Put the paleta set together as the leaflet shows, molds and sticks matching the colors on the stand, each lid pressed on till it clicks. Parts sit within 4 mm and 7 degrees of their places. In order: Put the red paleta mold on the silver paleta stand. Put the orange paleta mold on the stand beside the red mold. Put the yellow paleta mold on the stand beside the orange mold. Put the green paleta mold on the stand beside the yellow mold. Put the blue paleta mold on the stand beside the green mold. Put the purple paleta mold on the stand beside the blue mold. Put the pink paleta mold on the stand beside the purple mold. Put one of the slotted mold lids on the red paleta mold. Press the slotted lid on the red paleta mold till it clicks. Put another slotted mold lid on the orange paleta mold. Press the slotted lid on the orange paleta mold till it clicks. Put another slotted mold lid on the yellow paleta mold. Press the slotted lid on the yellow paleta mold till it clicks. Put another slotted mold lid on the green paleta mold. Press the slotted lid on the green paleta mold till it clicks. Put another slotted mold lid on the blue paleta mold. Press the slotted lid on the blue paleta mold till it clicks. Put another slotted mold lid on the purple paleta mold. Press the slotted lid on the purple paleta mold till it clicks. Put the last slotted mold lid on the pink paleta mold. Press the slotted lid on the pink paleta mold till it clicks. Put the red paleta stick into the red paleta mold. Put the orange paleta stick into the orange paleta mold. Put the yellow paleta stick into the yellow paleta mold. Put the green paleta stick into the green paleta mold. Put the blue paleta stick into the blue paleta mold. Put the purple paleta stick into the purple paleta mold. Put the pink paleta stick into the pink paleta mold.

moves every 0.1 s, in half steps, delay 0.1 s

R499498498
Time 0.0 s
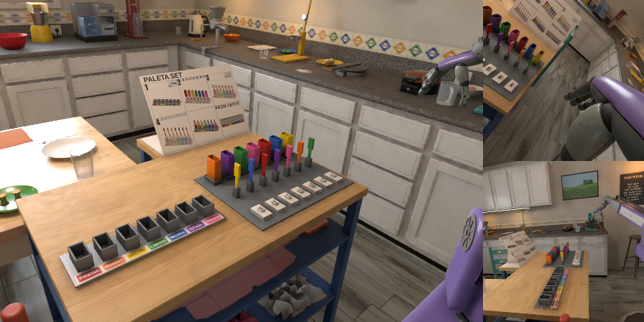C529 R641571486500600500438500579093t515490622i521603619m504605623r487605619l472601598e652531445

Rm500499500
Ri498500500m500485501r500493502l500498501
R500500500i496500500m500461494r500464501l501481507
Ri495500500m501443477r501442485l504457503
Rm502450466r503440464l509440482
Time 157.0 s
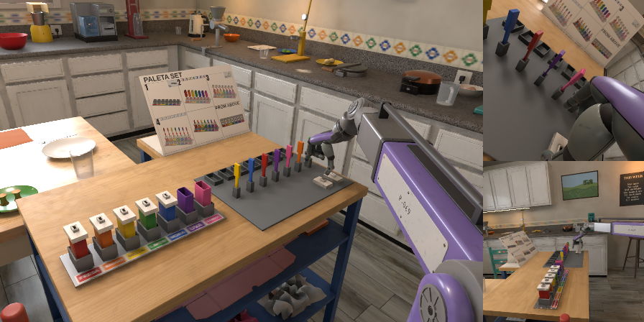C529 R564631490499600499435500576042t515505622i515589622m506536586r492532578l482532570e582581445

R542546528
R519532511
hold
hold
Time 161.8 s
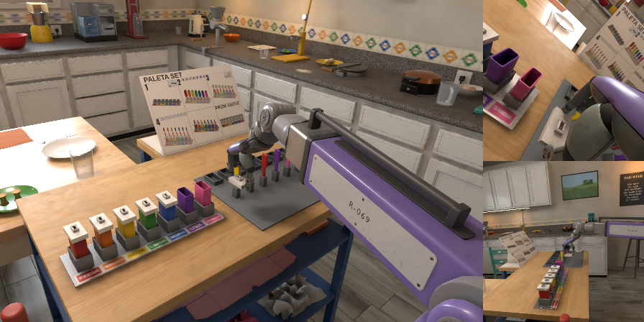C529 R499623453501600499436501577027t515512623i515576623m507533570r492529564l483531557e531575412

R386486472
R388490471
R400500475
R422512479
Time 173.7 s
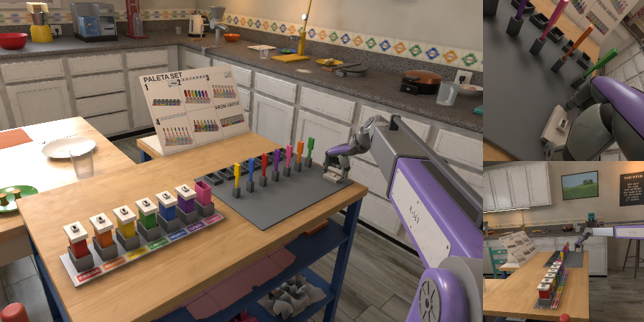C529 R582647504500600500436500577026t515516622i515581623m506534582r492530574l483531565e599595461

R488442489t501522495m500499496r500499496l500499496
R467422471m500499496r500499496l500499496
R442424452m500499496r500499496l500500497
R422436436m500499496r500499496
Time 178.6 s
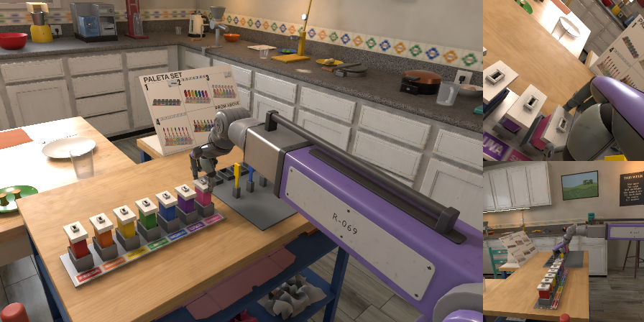C529 R478627451503600500437502578028t515514622i515583623m507532570r492528564l483531556e511577411

hold
Rt500496500i500504500r500500499
Ri500503500
Rt500497500m500501506r500500503l500500502
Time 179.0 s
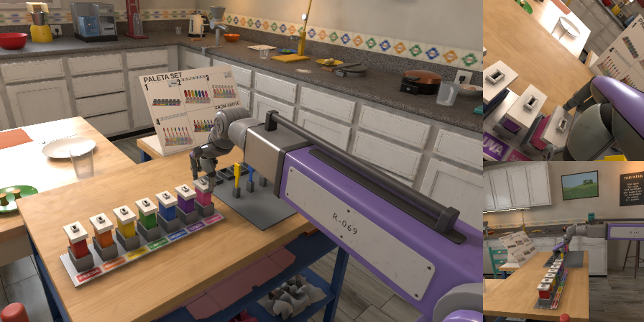C529 R478627451503600500437502578033t515511622i515586623m507532570r492528564l483531556e511577411

Rt500498500m500501511r500501506l500499506
R503490501m500502511l500499508
R503474501m499503509r499502509l500500506
R498462504t500499500m499503506l500501504
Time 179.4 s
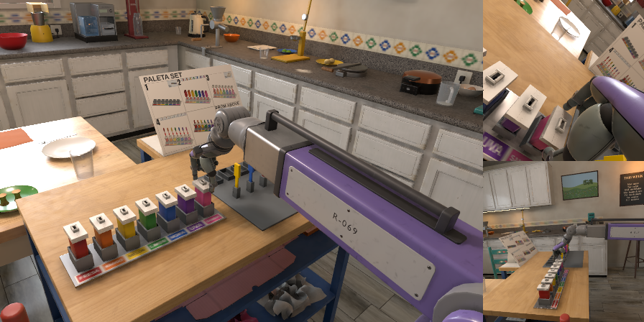C529 R478626451503600500437502578036t515509622i515586623m507534581r492529570l483530563e511577411

R492460513501500502500m500501503r499502506l500501503
R484470523499498503500m500501503l500502506
R478484531501498504500
R476498533
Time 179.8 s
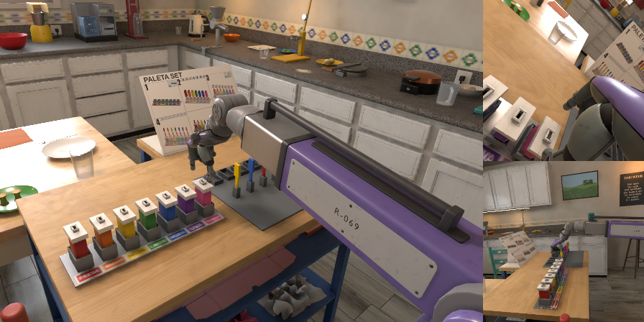C529 R476619454502600500437502577038t515508622i515586623m506536586r491531578l482532568e510571414

R479508530502498503500
R485516521
R493520512l500500501
R499520503
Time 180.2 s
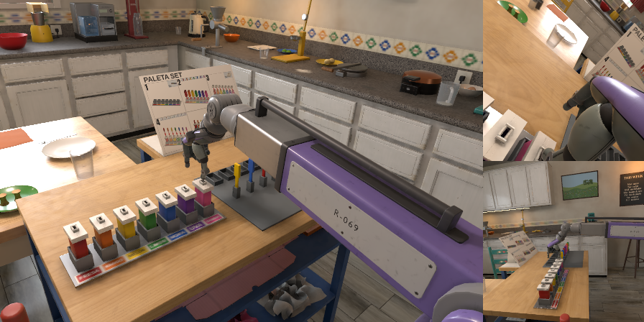C529 R472621460500600500436500577038t515508622i515586623m506536586r491532578l482532570e507573419

R502518499
R502520499
Rt502500501
hold
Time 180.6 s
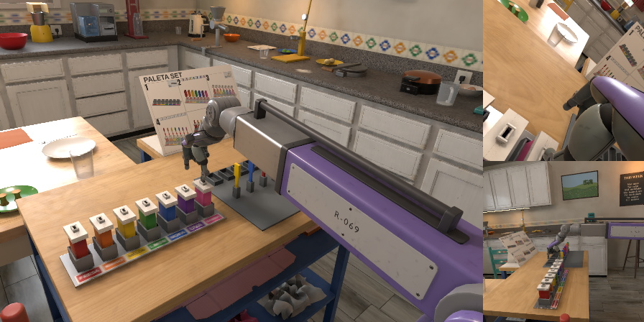C529 R472623460501600500436501577037t513509621i515586623m506536586r491532578l482532570e506574420

Rt503499501
hold
R501512502502500503500
R501492502t503499501
R507468503i500497500
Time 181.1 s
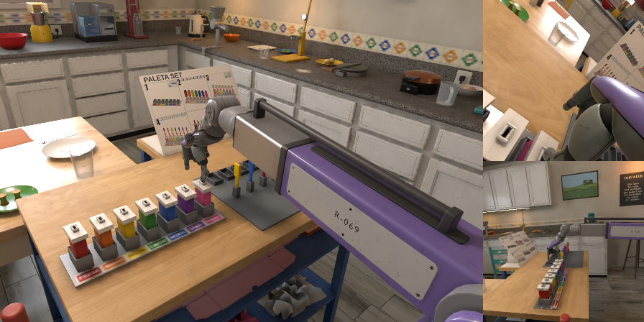C529 R472623460501600499436502577037t514509621i515586623m506536586r491532578l482532570e506574421

R533450517t500503500i500494500
R562448533t499507500i500491500
R589462549t499510500i500493500
R598476555t500509500i500494500
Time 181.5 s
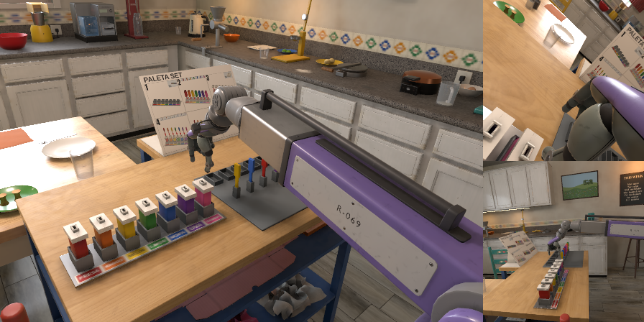C529 R479615464500600500436500577030t515513622i515579623m506536587r491532578l482532570e514567425

R605486558t500506500i500495500
R603492559t500499500i500499500
R603494559t500499500i500494500m500500499r500499498l501500500
R603496559t500496500i500501500m500500501r500500499l500500501
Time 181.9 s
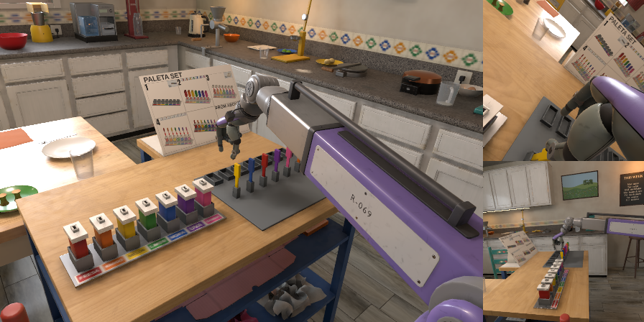C529 R496613474500600500436500577021t515519622i515574623m506536587r491532578l482532570e526566432

R605500558t500501500i500499500
R599508557t500504500m500500501
R582518545t500508499i500494500m500500499r500499499l501500500
R556522530t500501500i500501500m500500499l500501501
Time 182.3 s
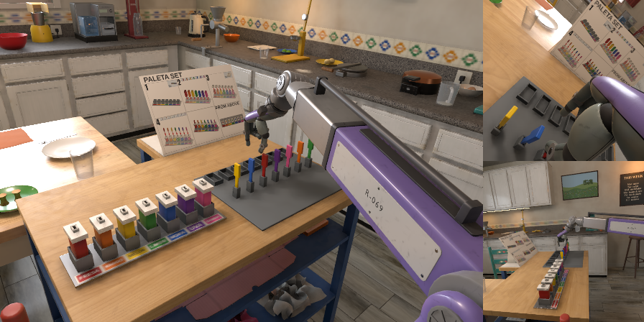C529 R517613487499600500436500577020t515520622i515573623m506536587r491532578l482532570e546567444

R531516515t500503500i500499500
R510506505t500499500i500503500
hold
R499498498500500500500
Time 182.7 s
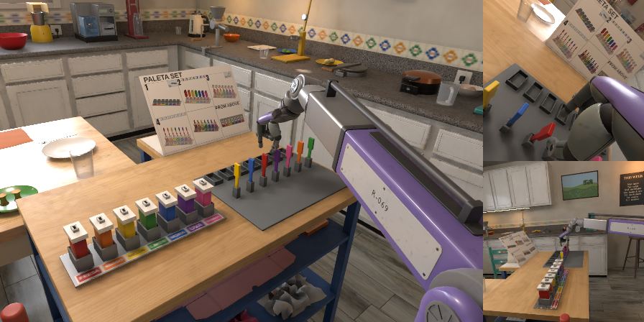C529 R522616490500600500436500577017t515522622i515572623m506536586r491531578l481532571e549569446

R502498499l501500500
hold
R500508500
R498528501
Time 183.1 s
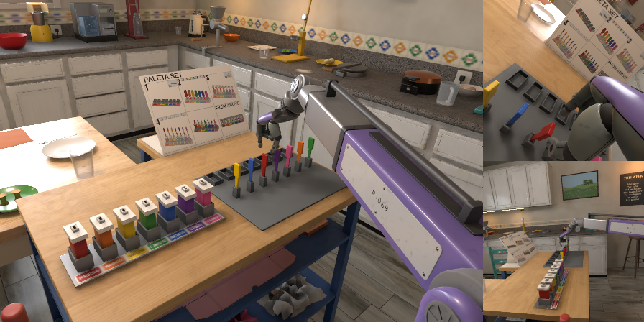C529 R523616490500600500436500577018t515522622i515573623m506536586r491531578l482532570e549569446

R498542501t500503500i500498500
R500546500t500505500i500496500
R500532500
R502518499t500504500i500496500
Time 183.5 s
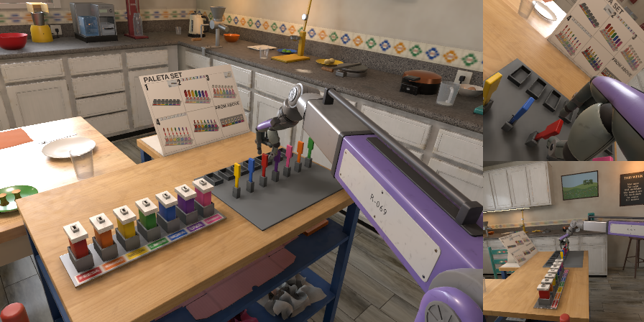C529 R522624490500600500436500577013t515525622i515570623m506536586r491531578l482532570e548576447

Rt500503500i500496500
Rt500503500i500495499
Rt500504500i500495499
Rt500504500
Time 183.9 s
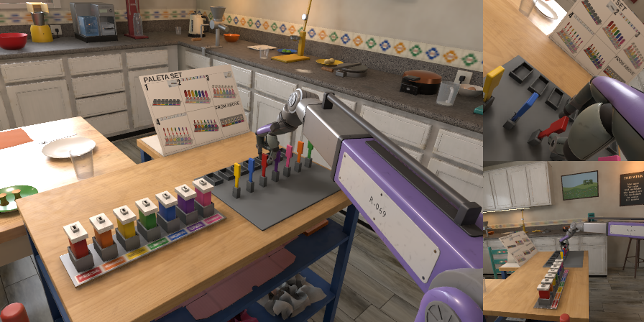C529 R522626490500600500436500577008t515528622i515566623m506536586r491531578l482532570e548577447

Rt500499500i500504501
Rt500505498i500499500m500499499r500500499l501500500
Rt501511496i501492498m500498496r500499496l501499496
Rt501515495i502486497l502499496
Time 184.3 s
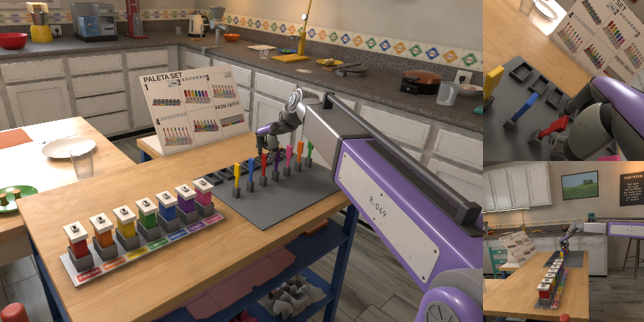C529 R522626490500600500436500577006t515530622i515566623m506536586r491531578l482532570e548577447

Ri502487497m500498496r500499496l502499496
Rm500498496r500499496l502500496
Rm500499496r500499496l501499496
R499498498m500499496r500499496l501499496
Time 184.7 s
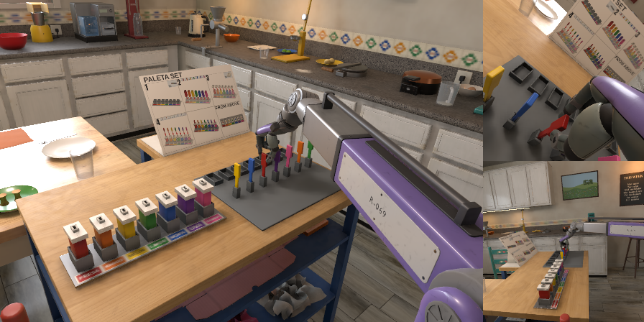C529 R522626490500600500436500577001t515532621i516565622m506534581r491530574l483531565e548577447

Rm500499496r500499496l501499496
Rm500499496r500499496
Rm500499496r500499496
Rm501499496r500500496l500501499
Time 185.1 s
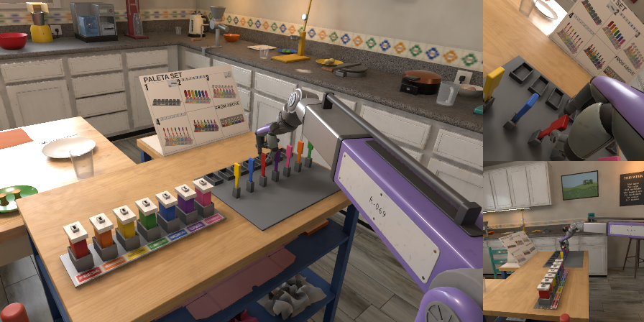C529 R522626490500600500436500577001t515532621i516565622m506533577r492528569l484530559e548577447

hold
R501494497m500500497r500500496l500501499
R501476497
R501456497
R502442499t502512496m500500498r500501497
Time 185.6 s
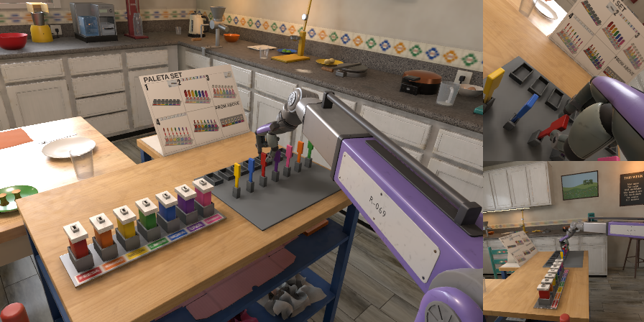C529 R522624490500600500436500577001t515532621i516565622m507532572r492528566l483531557e548575446

R502436499
R498428497
R493420493
R476410478
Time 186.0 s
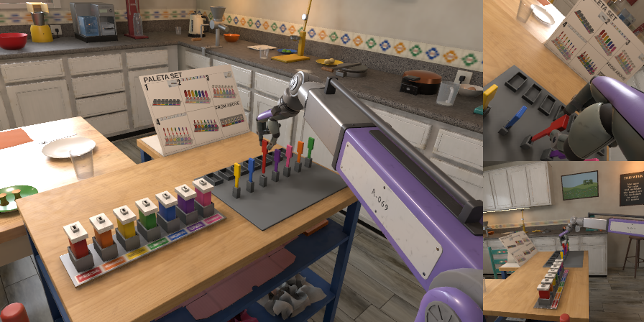C529 R522612490500600500436500577001t516532621i516564622m507532570r492529564l483531556e548565446

R457406464
R436418446
R424438435
R413460425
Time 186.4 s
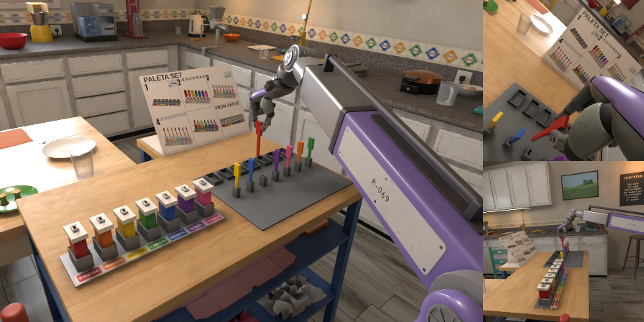C529 R514596484500600500436500577001t516532621i516564622m507532570r492529564l483531556e542551441

R408474421501500502500
R406486418
R407494420
R407498420
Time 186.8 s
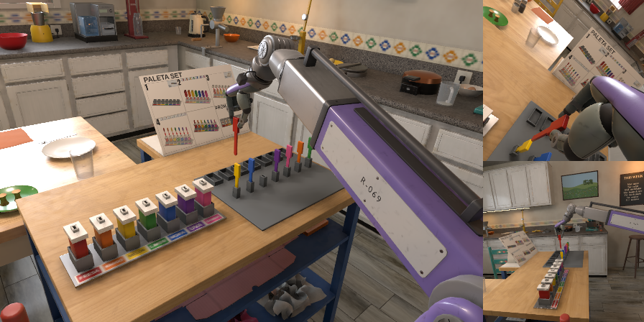C529 R495590467500600501436499577001t516532621i516564622m507532570r492529564l483531556e524547424

R407498420
R406498418
R407498420
R407498420
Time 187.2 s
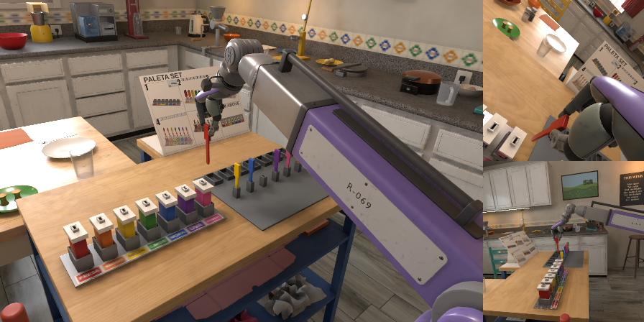C529 R477590452500600501436499577001t516532621i516564622m507532570r492529564l483531556e509547411

R407498420501500502500
R406498418
R407498420
R408498421
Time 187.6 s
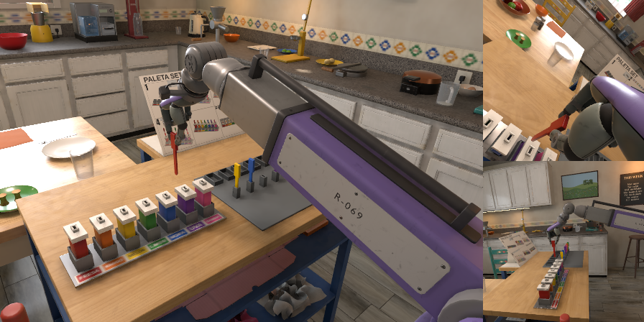C529 R458590436499600502436498577001t516532621i516564622m507532570r492529564l483531556e494547397

R408498421499500503500
R407498420
R407498420
R407502420
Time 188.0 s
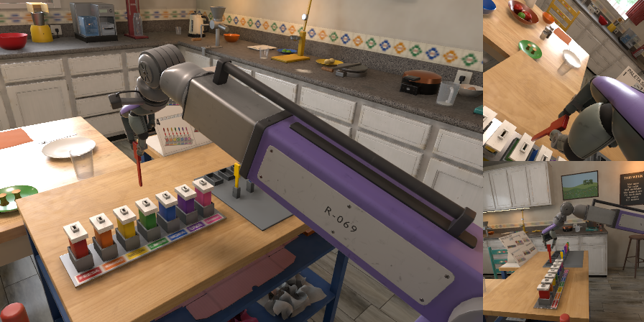C529 R440590421499600502437498577001t516532621i516564622m507532570r492529564l483531556e479547385

R408506421
R410516420
R415524424501500502500
R437534443
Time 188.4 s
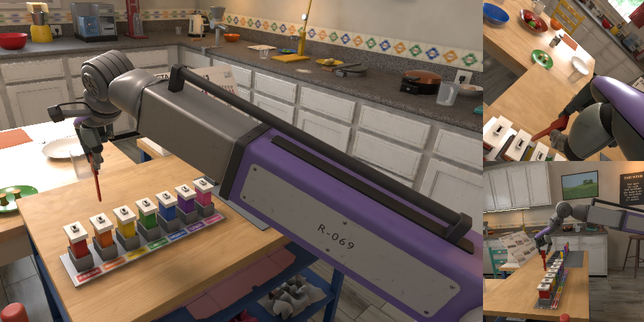C529 R422592406499600502437498577001t516532621i516564622m507532570r492529564l483531556e463550373

R460538464
R482528483
hold
R502500499
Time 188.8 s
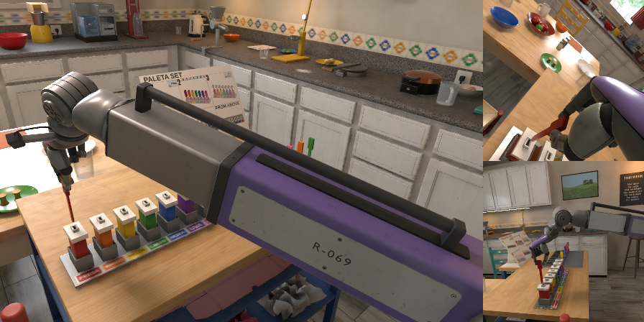C529 R414598400499600503437497577001t516532621i516564622m507532570r492529564l483531556e458554369

hold
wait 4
R504498502
hold
hold
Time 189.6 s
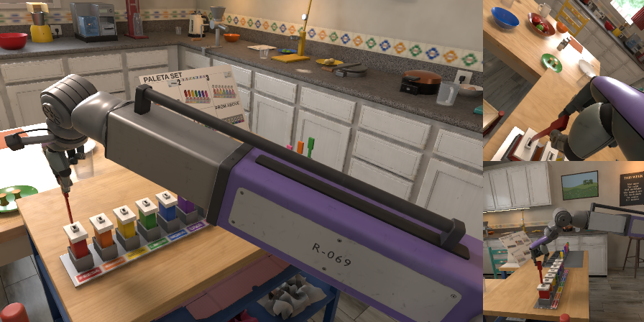C529 R414598399498600502437497577001t516532621i516564622m507532570r492529564l483531556e458554369

hold
R507500496500496500500
R510504493500492500500
R508512495
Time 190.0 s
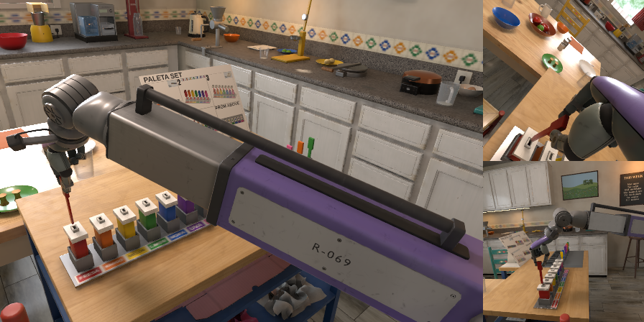C529 R414599399498600502435497576001t516532621i516564622m507532570r492529564l483531556e458554369

R505520497
R502532499
R503542501
R503554501
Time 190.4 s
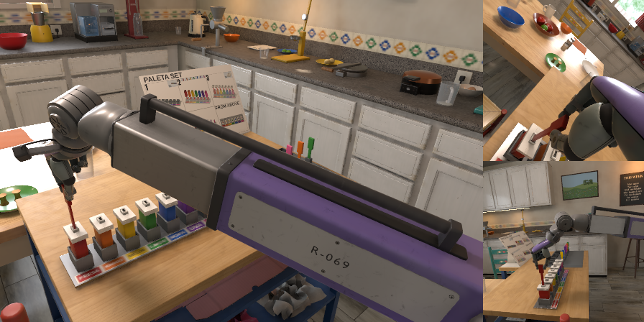C529 R415604399498600502434497575001t516532621i516564622m507532570r492529564l483531556e460558369

R504560499
R504558499
R503548501
R503530501
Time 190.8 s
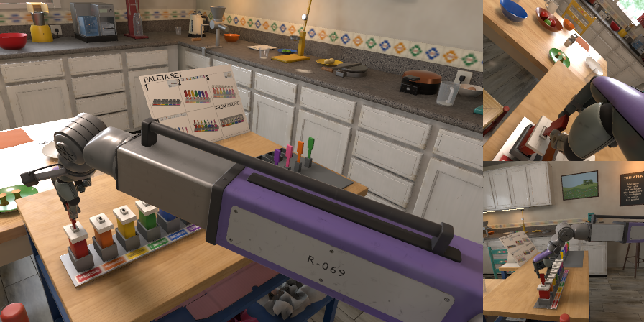C529 R415616399498600502434497575001t516532621i516564622m507532570r492529564l483531556e460569369

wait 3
Rt501506498i501494499r500500499
Rt500501500i500501500r500500501l500500501
Rt500499500r499500500l499500500
Rr500500499l501500500
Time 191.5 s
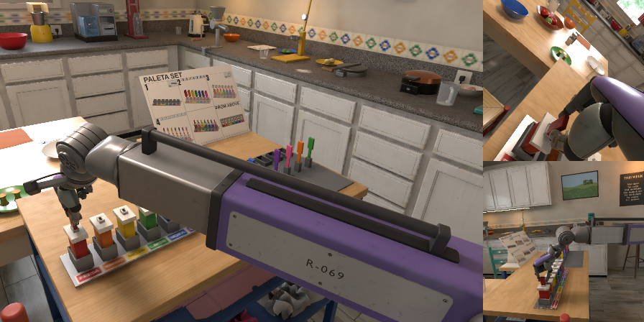C529 R415618399498600502434497575002t516532621i516566623m507532570r492529565l483531557e460571369

Rt500499500i500500499r500500499l501500500
Rt500499500i500501500l501500500
Rt500498500i500502500
hold
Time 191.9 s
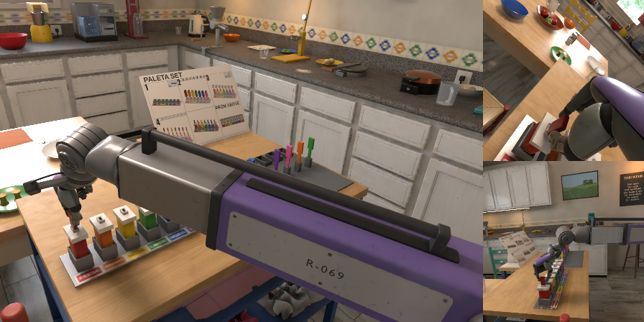C529 R415618399498600502434497575004t515530621i516567622m507532570r492529565l483531556e460571369

Rt500496500i500502500m500500503r500500503l500500504
Rt500496500m500502511l500500505
Rm500502508r499502509l499501510
Rm500501505l500500506
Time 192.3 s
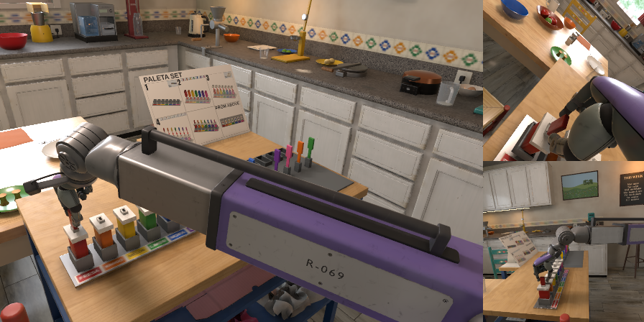C529 R415618399498600502434497575010t515526621i516569622m507533577r492529568l483531560e460571369

Rt500499501i500501501m499501503r500500505l500500506
Rr500501503l500501506
Rm500501503r500501503
R502492499t500498500i499501500m500501503l500501502
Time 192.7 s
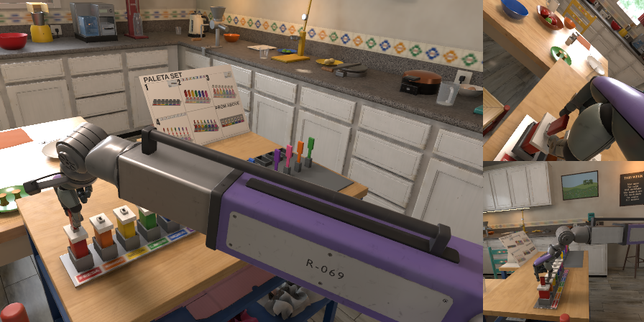C529 R415618399498600502434497575012t515525622i516571623m506534580r492530575l482531567e460571369

R502470499t500497500i499502500m500501503l500501502
R508446502m500502505
R531440522t500499500m500501503
R559452547i500501500m500501502
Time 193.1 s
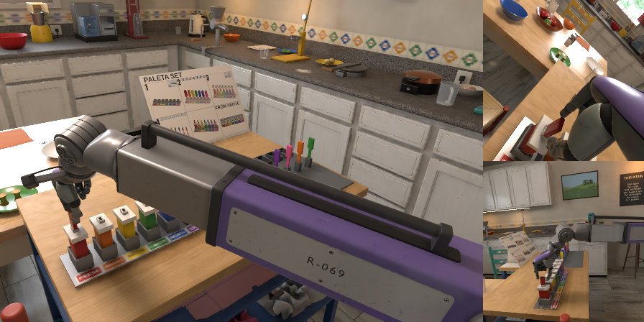C529 R416612399498600503434497575017t515522622i515572623m507536585r491531578l482532570e462565370

R583470568
R592484576
R596492578
R597496580
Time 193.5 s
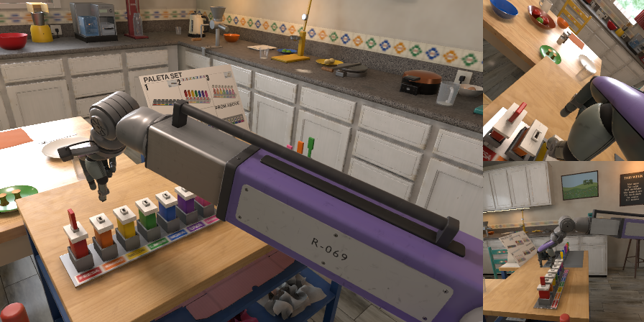C529 R431607412498600502434497575017t515522622i515573623m506536586r491531578l482532570e476562381

R600500580
R600502580499500498500
R597502580
R597500580
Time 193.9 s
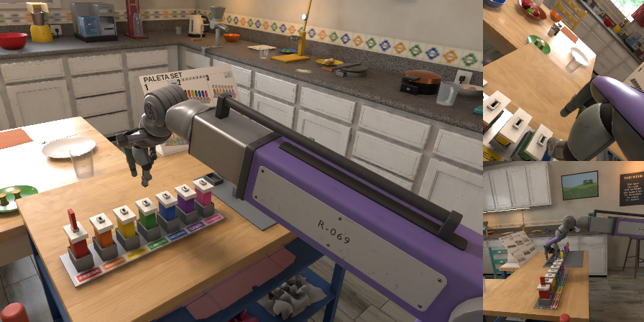C529 R449607427498600502434498575017t515522622i515573623m506536586r491531578l482532570e492562393

R597502580
R597502580
R597502580500502500500
R597502580
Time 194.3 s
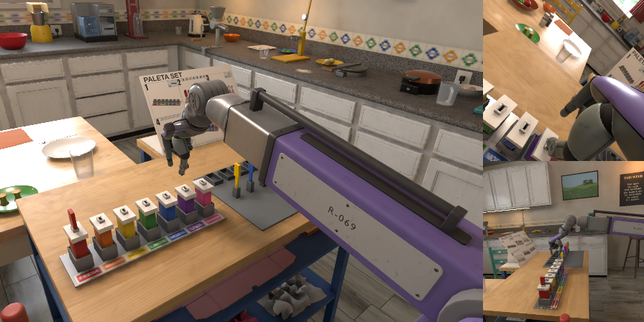C529 R467608442498600501434498575017t515522622i515573623m506536586r491531578l482532570e507563406

R599502579
R597502580
R597500580
R596502578
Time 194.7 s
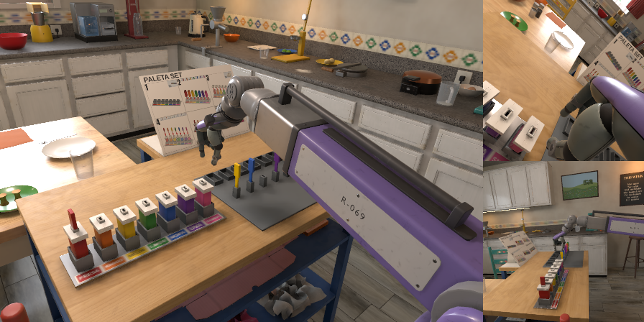C529 R484608456498600501434498575017t515522622i515573623m506536586r491531578l482532570e518563416

R599502579499502498500
R596502578
R596502578
R596502578
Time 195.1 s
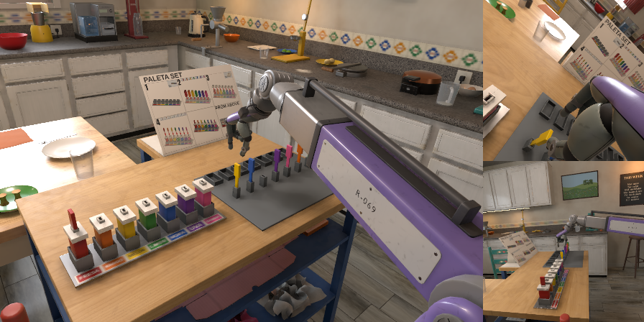C529 R502609471498600500435499576017t515522622i515573623m506536586r491531578l482532570e533563429

R597502580
R596502578
R596502578
R596502578
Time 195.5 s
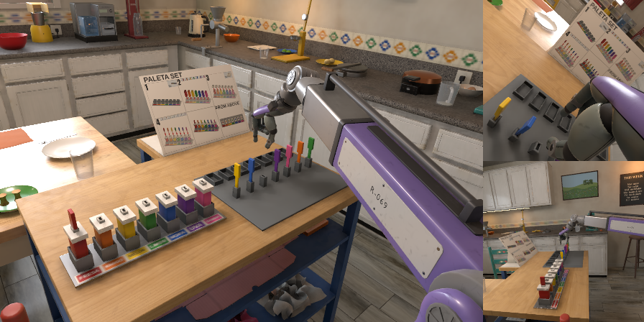C529 R523610489498600500435499576017t515522622i515573623m506536586r491531578l482532570e552564447

R596502578501502497500
R596506578
R596510578
R591514574
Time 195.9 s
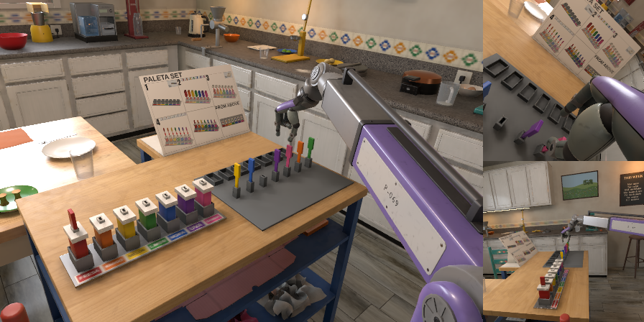C529 R539611502499600500435500576017t515522622i515573623m506536586r491531578l482532570e563564459

R575522561
R553526542
R528518520
R512506507
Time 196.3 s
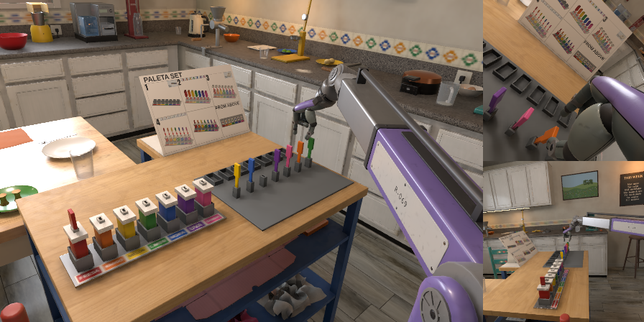C529 R553615514499600500435500576017t515522622i515573623m506536586r491531578l482532570e575567471

R502500499500500500500
hold
R499498498
hold
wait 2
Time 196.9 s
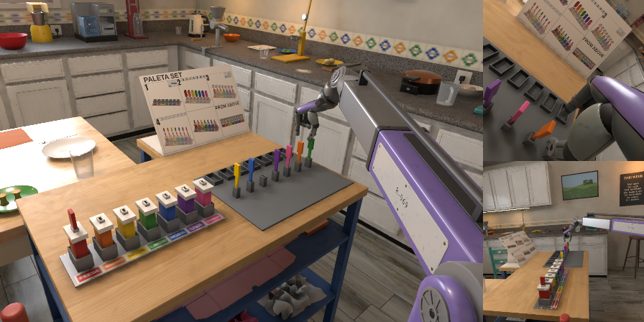C529 R555616515500600500435500576017t515522622i515573623m506536586r491531578l482532570e576568472

hold
hold
R501498497
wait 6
R497516502
R492536505t500502500i500493500
R492548505t500506500i501490499
R496544501
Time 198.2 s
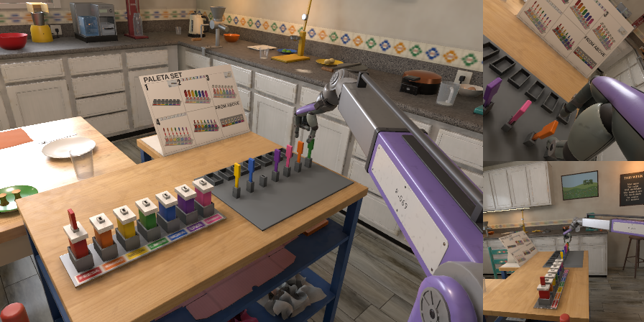C529 R554620516500600500435500576014t515523622i515569623m506536586r491531578l482532570e575573473

R501528497t500505500
Rt500505500i500499500
Rt500505500
Rt500503499
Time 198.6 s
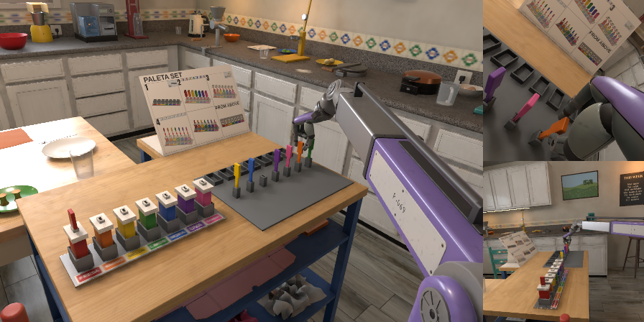C529 R554625516499600500435500576006t515529622i516564622m506536586r491531578l482532570e575576472

Rt501507497i501493498m500499497r500499496l501500498
Rt501512495i502486497m500498496l502499496
Rm500498496r500499496
Rt501512496i502487497m500498496r500499496l502499496
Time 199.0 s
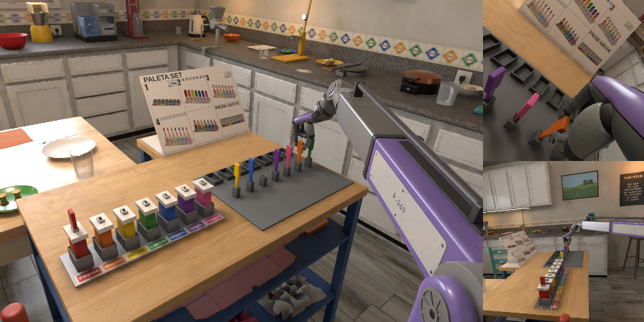C529 R554625516500600500435500576003t515531621i516563622m507535583r492531575l483532567e575576472

Rt501515496i502485496m500498496r500499496l501499496
Rm500499496r500499496l501499496
Rm500499496r500499496l501499496
Rt502516495m500499496r500499496l501500497
